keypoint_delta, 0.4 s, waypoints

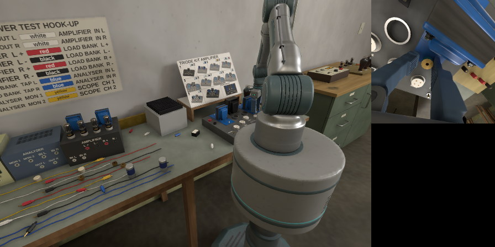R 426 533 1099, 5 100 6, 66 -7 74, 32. Base. Camera 589, -3 49 87, 100 7 0

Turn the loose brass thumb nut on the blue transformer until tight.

R496500501529500493445500519 B500500500
